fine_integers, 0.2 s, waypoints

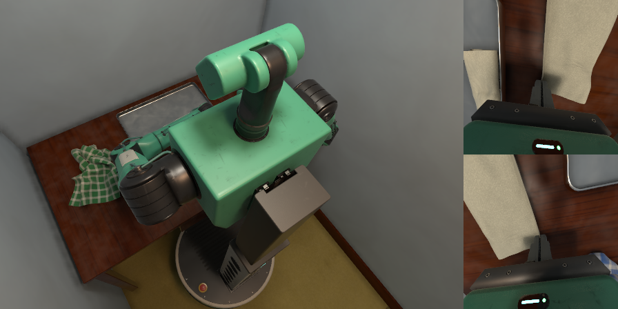R 429 -337 823, 1 -1 -100, 100 -1 1, 2. L 411 -127 822, 0 -1 -100, -100 1 0, 2. Base. Camera -197 282 1996, 36 -34 -87, -57 -82 9
42902,-33711,82294,22224,22031,50,182,41075,-12683,82229,22009,-22275,123,175,0,0,0

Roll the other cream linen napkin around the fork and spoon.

43193,-33690,81987,22276,22084,-47,204,41347,-12776,81843,21997,-22460,101,0,-1,-2,0
